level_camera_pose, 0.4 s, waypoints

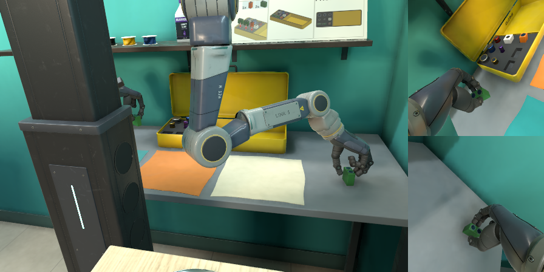R 382 442 731, 4 100 0, 99 -4 -9, 30, tips 15 24 124, 24 70 125, 6 70 125, -11 40 66, -21 39 59. L -291 371 1107, 3 100 3, -69 4 -72, 14, tips 15 -31 125, 24 -59 126, 6 -61 125, -10 -43 56, -22 -41 51. Base. Camera 480, -2 39 92, 100 6 0
R596611433504600500599496491030t500500500i500500500m500500500r500500500l500500500 L427593527503600503431504428014t500500500i500500500m500500500r500500500l500500500 B500500500

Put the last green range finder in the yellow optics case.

R596610433504600499600496491022t500505500i500495500m500495500r501500500 L427593527503600503431504428000t503481494i498511496m499507497
